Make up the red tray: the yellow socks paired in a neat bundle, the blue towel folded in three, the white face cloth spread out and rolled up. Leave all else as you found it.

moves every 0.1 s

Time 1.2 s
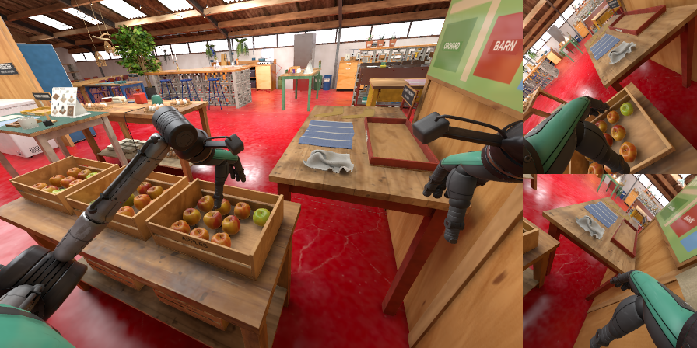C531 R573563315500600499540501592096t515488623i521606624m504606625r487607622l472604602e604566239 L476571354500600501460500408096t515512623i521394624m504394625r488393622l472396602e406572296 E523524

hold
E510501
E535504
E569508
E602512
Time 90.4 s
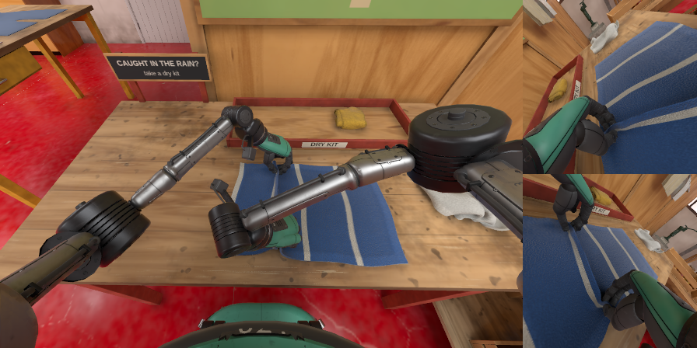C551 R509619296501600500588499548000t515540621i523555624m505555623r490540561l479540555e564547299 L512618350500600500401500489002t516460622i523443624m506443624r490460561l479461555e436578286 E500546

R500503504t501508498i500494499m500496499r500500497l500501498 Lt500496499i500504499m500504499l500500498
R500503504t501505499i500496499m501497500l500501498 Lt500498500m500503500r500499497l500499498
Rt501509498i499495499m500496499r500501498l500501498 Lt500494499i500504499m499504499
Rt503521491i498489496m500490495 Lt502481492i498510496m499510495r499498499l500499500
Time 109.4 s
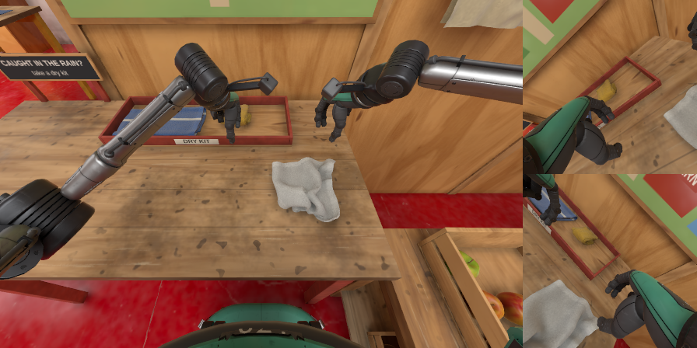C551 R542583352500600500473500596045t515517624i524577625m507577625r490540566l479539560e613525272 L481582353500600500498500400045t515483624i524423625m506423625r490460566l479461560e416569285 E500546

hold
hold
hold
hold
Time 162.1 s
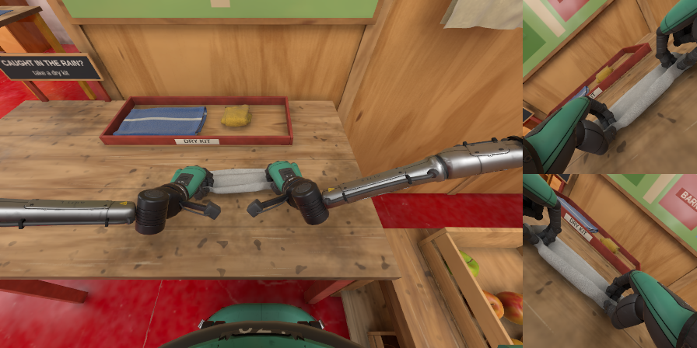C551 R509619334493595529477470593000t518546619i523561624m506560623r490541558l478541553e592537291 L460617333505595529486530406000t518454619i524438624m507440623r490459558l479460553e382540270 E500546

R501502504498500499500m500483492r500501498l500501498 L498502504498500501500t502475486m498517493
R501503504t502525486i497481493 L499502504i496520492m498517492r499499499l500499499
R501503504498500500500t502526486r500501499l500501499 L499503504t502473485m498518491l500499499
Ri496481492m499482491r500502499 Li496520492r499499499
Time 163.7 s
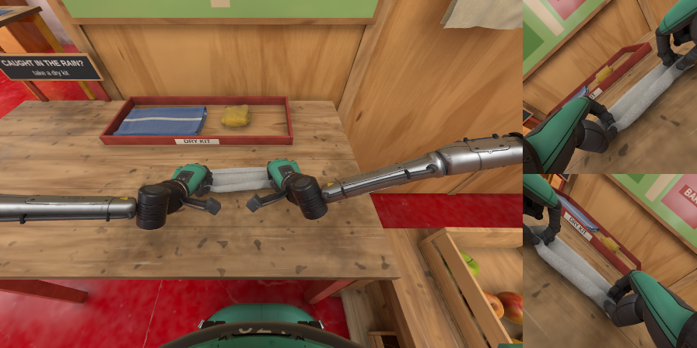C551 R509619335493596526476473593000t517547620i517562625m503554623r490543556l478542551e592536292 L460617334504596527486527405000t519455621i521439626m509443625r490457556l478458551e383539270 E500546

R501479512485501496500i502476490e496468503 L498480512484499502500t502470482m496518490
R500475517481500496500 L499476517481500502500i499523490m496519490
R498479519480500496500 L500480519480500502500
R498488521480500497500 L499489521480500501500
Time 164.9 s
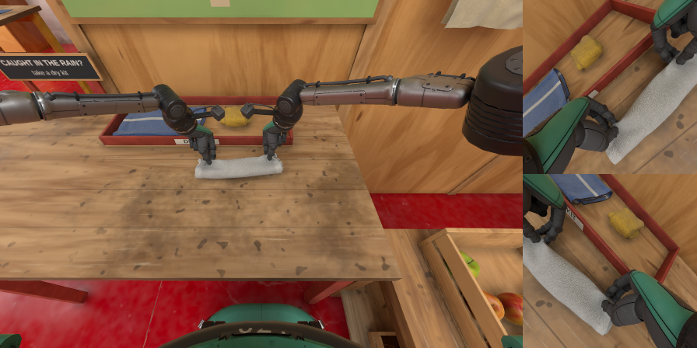C551 R508614357502594465474534590000t521546621i522561626m505554623r490543556l478542551e573529299 L459613355502594465485465407000t521456622i525439626m506446624r490460559l478459553e401529289 E500546

Rt495500500i501493498m501501500r500497503l501498505 L500498500t494510503r500501505l500501504
R500499501t494486503i502501500m501509502r500498508 L500499501t493516503i499497500m501490502r500500503
R501500502t493488504i501498500m501507502r500499505l500498506 L499499502t495511501i500498500m500495501r500500502l500500502
R500499503t493482503i501504500m501512502r500500503l500499504 L500499502t499509500i500493500m500493500r500500502
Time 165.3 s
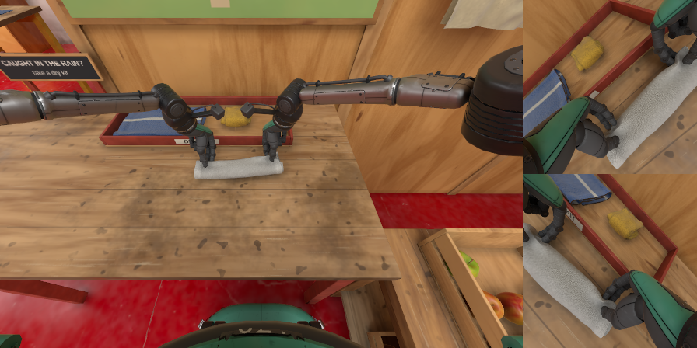C551 R508614358502594466474534591012t515534624i524561626m506561625r490540563l478539557e573529299 L459612356502594465484466407019t514471625i523438625m507437626r490460564l478460557e401529290 E500546

Rt497493501i500501500m500503501r500500502 L500499502t501500500i500499500m500500499r500500502
R500498501t500493500i500506500m500506500l500500502 L500499502t501503500i500494500m500495500r500500502l501500501
R501498501t501502499i500501499m500499499r500500502 L499498501501500500500t501501500i500498500m500498500
R500491502506501500500t501496499i500506499m500504499r500500502 L499491501507500501500t500507500i500492500m500492500
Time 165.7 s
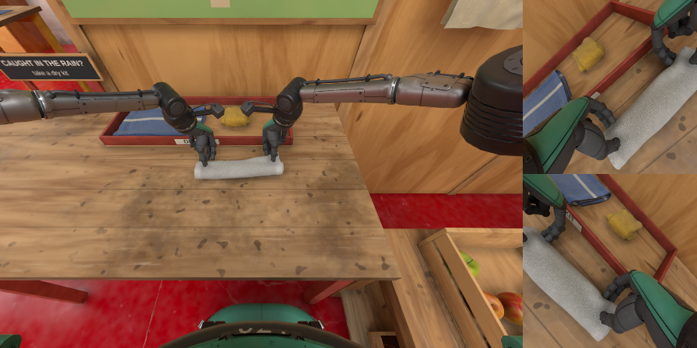C551 R508613359502594466475533591023t515528624i524565625m506566625r490540565l478539560e572529299 L459612357502594466485467407026t515474625i523433625m507433625r490460566l479460558e402529290 E500546

R500484501513501500500t501500500i500501500m500501500e510478496 L500484500513499501500t500501500i500499500m500499500l500501501
R500481498516501501500t500494500i500506500m500506500 L501481498515499501500t500506500i500494500m500495500
R500484495514501501500t500497500i500502500m500503500 L500484496514500501500t500501500i500499500m500499500e488488489
R500489494510500501500t500492500i500508500m500507500 L501489495510500500500t500507500i500493500m500493500e490493491
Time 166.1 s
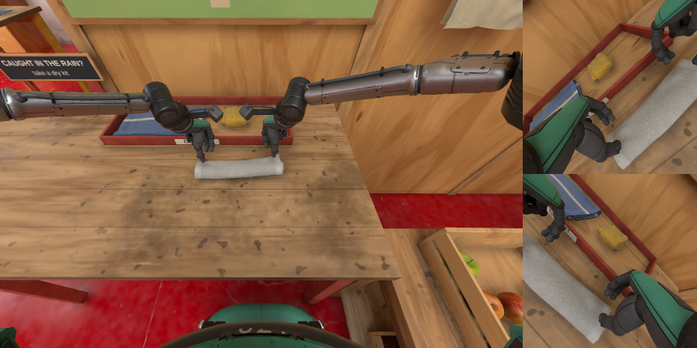C551 R508607359501599486476513596032t515523624i524570625m506571625r490540566l478539560e577521298 L459605357500599486485486402036t515478625i523428625m507428625r490460566l478461559e396525286 E500546

R500494494507500500500t500498500i500502500m500501500 L501494494507500500500t500501500i500499500m500499500e492498493
R501498493504500500500t500494500i500506500m500506500 L500499493505500500500t500506500i500494500m500494500e493501494
R500497493504500500500t500499500i500501500m500502500 L500497493505500500500t500501500i500499500m500499500
R501497492504500500500t500493500i500507500m500507500 L500498492504500500500t500507500i500494500m500494500
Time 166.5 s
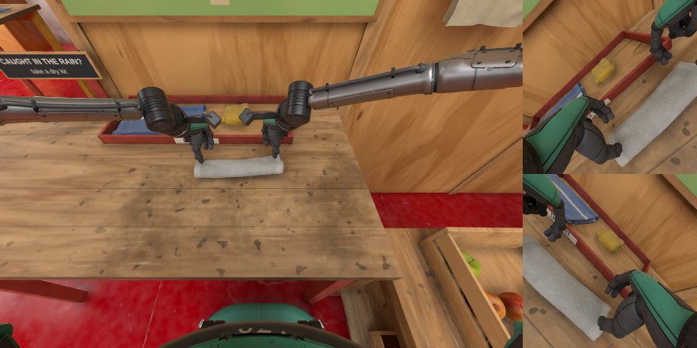C552 R508605356500600493476506597042t515518624i524575625m506576625r490540566l478539560e580518295 L459603354501600494486494401045t514483625i523423625m507423625r490460566l478461559e393523282 E500546

R500498491504500500500t500498500i500501500m500501500 L501497491504500501500t501502500i500499500m500499500
R501498492504500500500t500493500i500506500m500506500 L501497492504500501500t501506500i500494500m500494500
R501498493504500500500t500490500i500510500m500510500e505496497 L501498493504500500500t500510500i500490500m500490500
R500498495503500501500t500489500i500511500m500511500e502495498 L500499496
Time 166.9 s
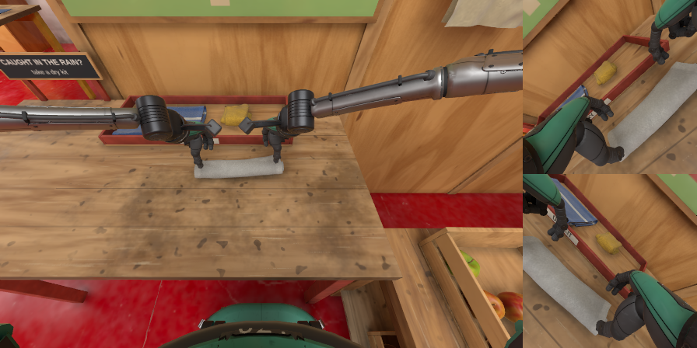C551 R508604354500600499476501597061t514509624i524585625m507585625r490540566l478539560e582517295 L459603352500600500486500401062t515492625i524414625m507414625r490460566l478461559e391524280 E500546

Re501498499 L500499498501500500500
hold
hold
R501507501500498500500t501498500i500502500m500502500 L500507497t500503500i500497500m500497500
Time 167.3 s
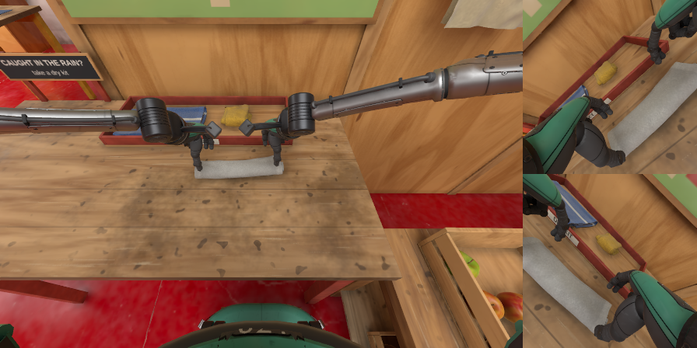C551 R508604354500600500476500597070t515504624i524589625m507589625r490540566l478539560e582517294 L459603352500600500486500401070t515496625i524411625m507411625r490460566l478461559e390524280 E500546

R501514501500496499500i500503500 L499513495500499500500
R502518500500496499500t500498500m500502500 L499518495
R501517500t500499500 L499517497
R501518500 L500518498
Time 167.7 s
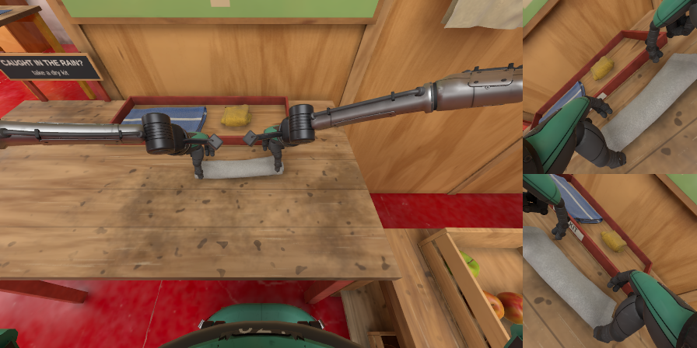C551 R508612354500600500471500596075t515502624i524592625m507592625r490540566l478539560e582520295 L459610350500600500487500401075t515498625i524408625m507408625r490460566l478461559e391527280 E500546

R500518500 L500518499
R500518500e495509503 L500518500
R500517500 L500517500
R500511499 L500510500
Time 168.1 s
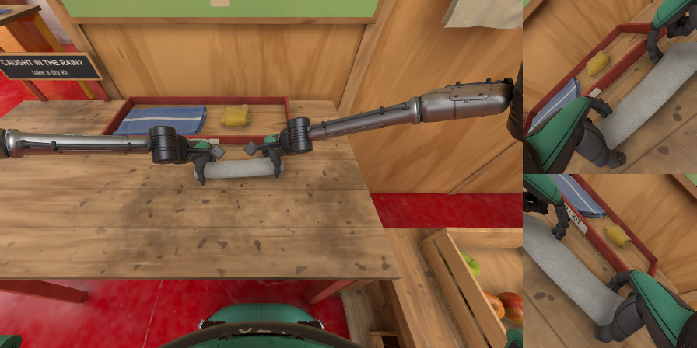C551 R508619354500600500471500596075t515502624i524592625m507592625r490540566l478539560e581525296 L459617350500600500487500401075t515498625i524408625m507408625r490460566l478461559e392531282 E500546

hold
R500499500 L500500499
Rt500503500i500497500m500497500 Lt500499500i500503500m499503500
Rt500508500i500491500m500492500 Lt500493500i500508500m500509500
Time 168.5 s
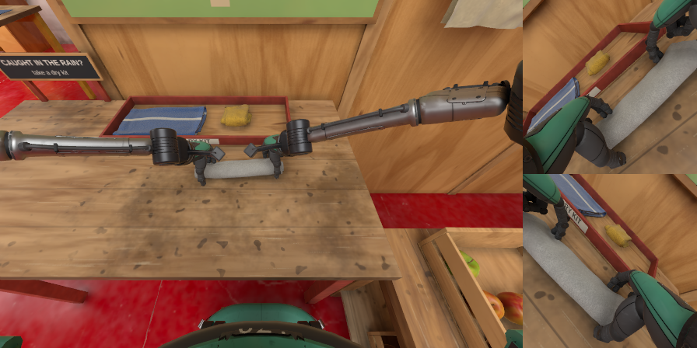C551 R508619354500600500471500596072t515503624i524590625m507590625r490540566l478539560e580525297 L459617350500600500487500401073t515498625i524410625m506410625r490460566l478461559e392531282 E500546

Rt500512500i500488500m500488500 Lt500489500i500512500m500512500
Rt500511500i500488500m500488500 Lt500490500i500512500m500512500
Rt500511500i500488500m500488500 Lt500490500i500512500m500512500
Rt500510500i500488500m500488500 Lt500491500i500512500m500512500
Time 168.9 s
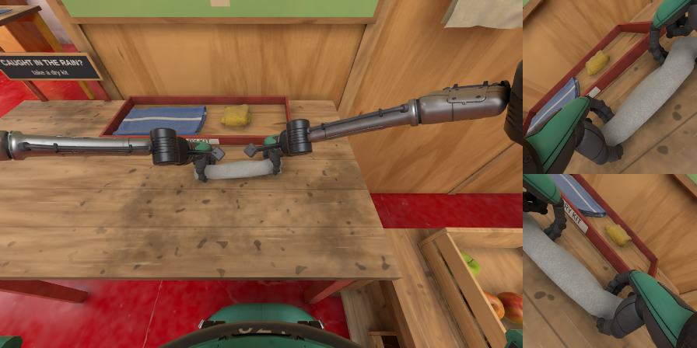C551 R508619354500600500471500596043t515517625i524575625m507575625r490540566l478539560e580525297 L459617350500600500487500401045t515485625i524425625m507425625r490460566l478461559e392531282 E500546

Rt500509500i500489500m500489500 Lt500491500i500512500m500511500
Rt500509500i500495500m500495500 Lt500490500i500505500m500505500
Rt500503500i500497500m500497500 Lt500500499
Rt500504500 Lt502484496i499510498m499510497r500500498l501500499
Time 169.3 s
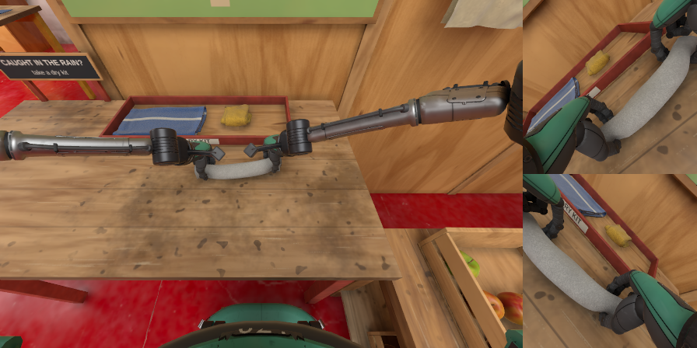C551 R508619354500600500471500596027t515525625i524567626m507567626r490540566l478539560e580525297 L459617350500600500487500401031t515478624i524432626m507432625r490460566l478461559e392531282 E500546

Rt501514496i499491498m499492497r500500499l501500499 Lt503469489i498518495m499518493r500500497l501500497
Rt502528490i498484495m499485494r500500497l501500497 Lt505460483i497522492m499521491
Rt503527489i498484495m499485494 Lt503471487i498516494r500500497l501500497
Rt501515495i499491498m500491498r500500497l501500497 Lt502479492i498512496m499512495r500500497
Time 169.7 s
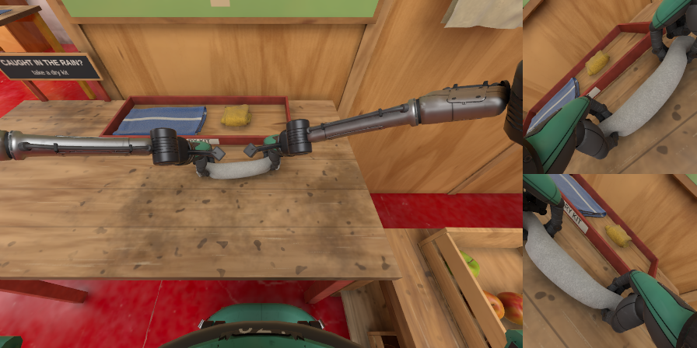C551 R508619354500600500471500596011t516534622i524560624m506560623r490540563l479539557e580525297 L459617350500600500487500401009t517464622i523441624m506440623r490460562l479461556e392531282 E500546

Rt500509498i499495499m500495499r500500497l501501497 Lt501487496i499509498m499509498r500500497l500500498
Rt500506499m500496500 Lt500492498i499506499m500507499r500500497l500500498
Rt500505499i499496499r500500497l500500498 Lt500495499i500505499m500506499l500500498
R501497501t499502500i500497500m500497500l500500498 L499497501t499498500i500504500m500505499r500499497l500499498
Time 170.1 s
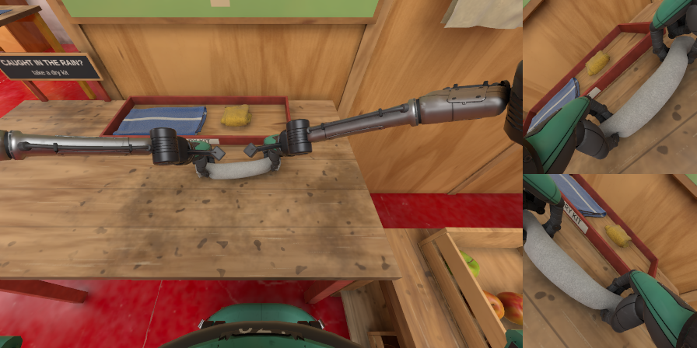C551 R508619354500600500471500596014t516532624i524561625m506561625r491540560l479540554e580525297 L459617350500600500487500401012t517468623i523441625m506441625r490460559l479460553e392531282 E500546

R501479504t499502500i500498500r499501498 L500480504t499498500i500503500m500504499e499488499
R500460508t499502500m500498500r499502500l500501500 L500461509t499499500m500503499r499498499l500499500e499480498
R500453514503501501500m500498499r499501501l500500501 L500454517503501500500r499499501l500500501e498481497
R501459519505503502500t499502500r500500503l500500502 L500459525505503499500t499498500i500502499r500500503l500500502e502484500
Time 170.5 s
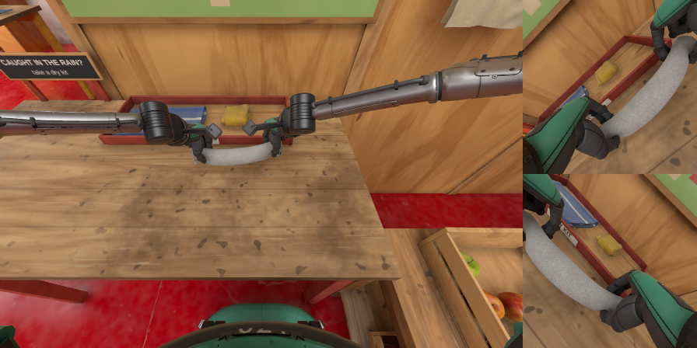C551 R509604358499600503473497596016t516530624i524561626m507561626r490541560l479540554e582518295 L459603355500600503486503401015t516470624i524441626m506441625r490459558l478459553e391525281 E500546

R503469526507504502500l500500502 L501469535507504499500t499499500r500500503l500501503
R503474534509505502500r500500503l500500502 L502475544509505498500m500502500r500500503
R503486539509505502500l501499502 L501486547510505498500i500501500r500500503l501501502
R502491543510504503500r500500502e488507506 L500491549511504498500l501500502
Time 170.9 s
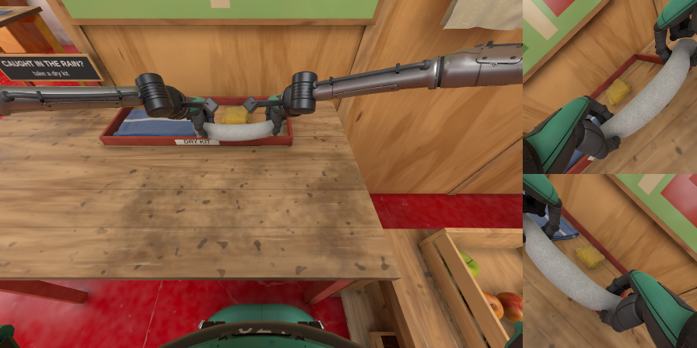C551 R510596373497599514479485597017t515529625i524561625m507561626r490541563l479539557e581517295 L460594373504599514480515403016t516471624i524441625m506441626r490459562l479461556e395523284 E500546

R502499546510502502500e484513508 L500500549510502499500m500502499
R501504548510501502500l500500501e480518509 L500505550510501499500r500500501
R501508550509500502500r500500501e476524510 L500508551509500498500l500500501
R501508548509500502500e474525509 L500509548509500498500r500501501
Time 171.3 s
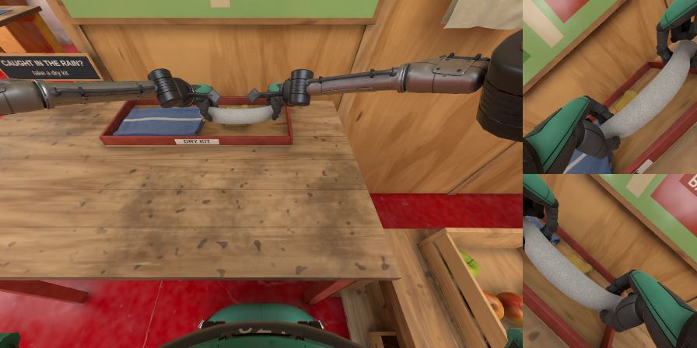C551 R510597394495596527481473594017t515529625i524561625m507561626r490541564l479539558e572523299 L460595394506596526479527406016t516471624i524441626m506441626r490459564l479460558e404528291 E500546

R501506531e482517505 L500507531
hold
hold
hold
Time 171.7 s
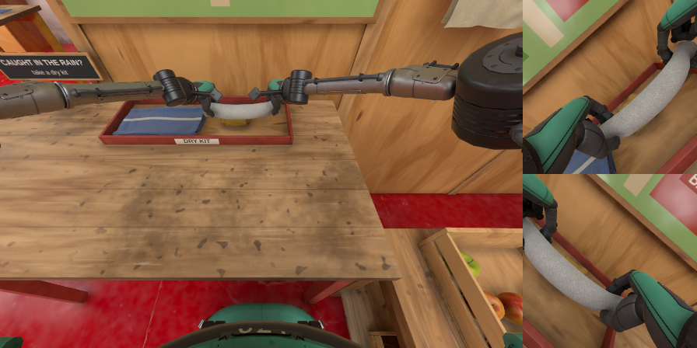C551 R510598399494595530481469593017t515529625i524561625m507561626r490541564l479539558e568527300 L460596400507595529479530407016t516471624i524441626m506441626r490460564l479460558e409530294 E500546

L500500499501500500500
hold
R500503501 L499503501
R498512499 L498511499
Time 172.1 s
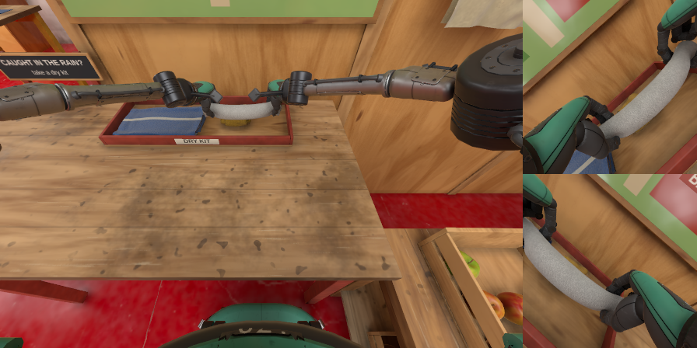C551 R510599399494595530481469593017t515529625i524561625m507561626r490541564l479539558e568528300 L460597400507595530479531407016t516471624i524441626m506441626r490460564l479460558e409531294 E500546

R497521497 L497521497
R497524496 L496525495e500514500
R498522495 L497523494e499511499
R499520493 L498519493
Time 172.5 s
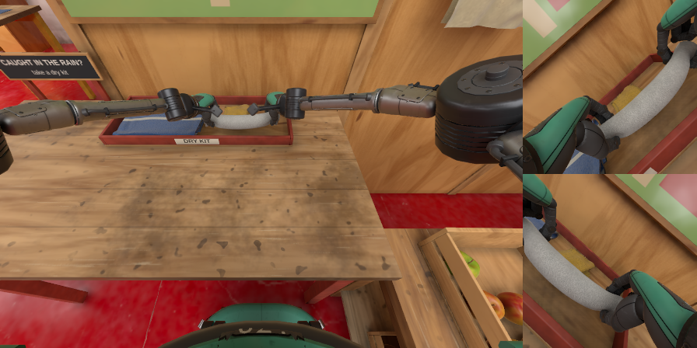C551 R509609397494595530481469593017t515529625i524561625m507561626r490541564l479539558e567533300 L459607398507595530479531407016t516471624i524441626m506441626r490460564l479460558e409536294 E500546

R500518492 L500518491
R500517491 L500516491
R500515492 L500516492
R501510495e501504499 L500510495
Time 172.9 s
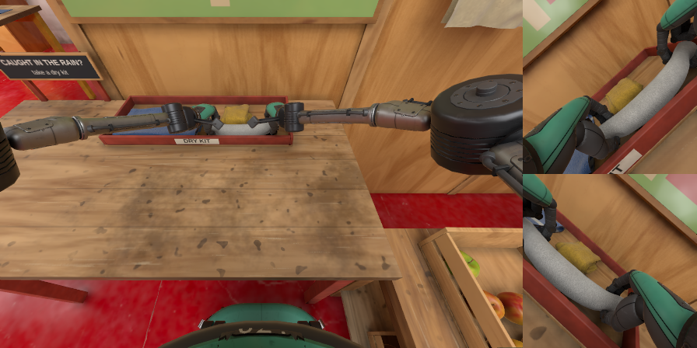C551 R509615394494595530481469593017t515529625i524561625m507561626r490541564l479539558e568538300 L459614395507595530479531407016t516471624i524441626m506441626r490460564l479460558e407541293 E500546

R501504498e499499500 L500504498
Lt499499500
hold
R500499500
Rt500502500 L500500500r500500501l500500501
Rt500501500i500501500m500500499r500500501l500500501 Lt499500500i500499500m500499499
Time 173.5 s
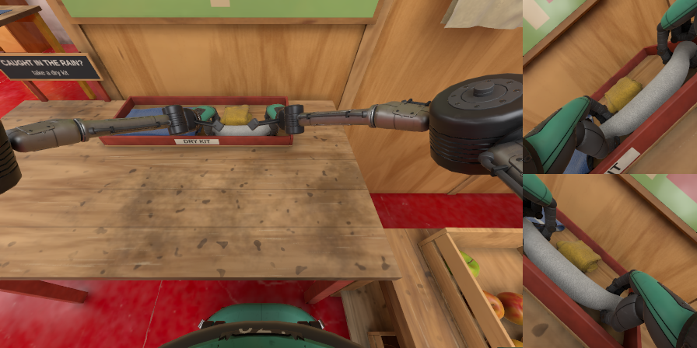C551 R509616394494595530481469593017t515529625i524561625m507561626r490541564l479539558e567538300 L459614394507595530479531407016t515471625i524441626m506441626r490460565l478461558e407541293 E500546

R500498501i500502500m500501500 L500499501t500499500i500498500m500498499r500500501
Rt500495499i500508500m500508500r500500501l500500501 L500498501t500504500i500491500m500491500r500500501l501500501
R500498501t500501499i499502500m500502500 L500498501t500499500i500496500m500497500
R500498501t499495499i499506499m499507499 L500498501t499504500i499492500m500492500
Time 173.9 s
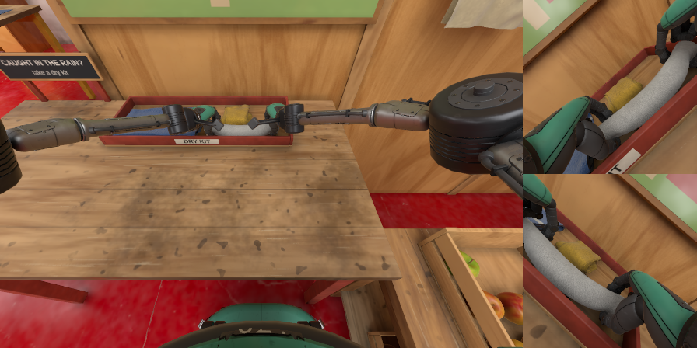C551 R509615394494595530481469593025t515527624i524566626m507566626r490541565l478539559e567538300 L459614395507595530479531407024t515473625i524434626m506434626r490460566l479461560e408541293 E500546

R500498501t500499500i500502500m500502500 L500498502t499501500i500498500m500498500
R500498501t500493500i500507500m500507500 Lt500506500i500494500m500494500
Rt500497500i500503500m500502500 L500498501t500501500i500500499m500500499
R500498501t500493500i500507500m500507500 L500498501t500506500i500495500m500495500
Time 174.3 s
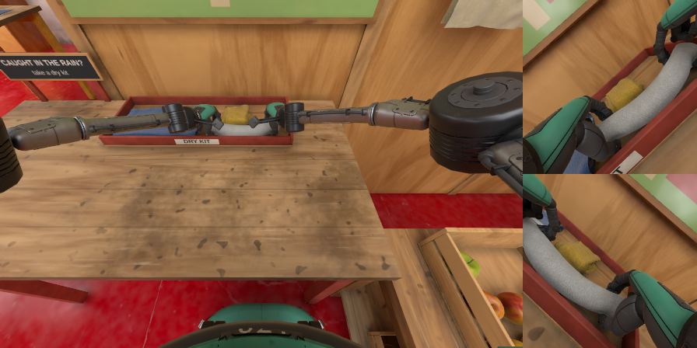C551 R509615395494595530481469593036t515522624i523572625m506572625r490541565l478539559e567538300 L459613395507595530479531407032t515477625i524430625m507430625r490460566l479461560e408541293 E500546

R500495501t500498500i500501500m500501500 L500494501t500501500i500499500m500499500
R500477501t500494500i500506500m500506500 L500477500t500506500i500493500m500494500
R501459497499500500500t500498500i500502500m500502500 L499459498499500500500t500501500i500499500m500499500
R504454485496500499500t500494500i500506500m500506500e519462496 L496455486496500501500t500506500i500494500m500494500e485465493
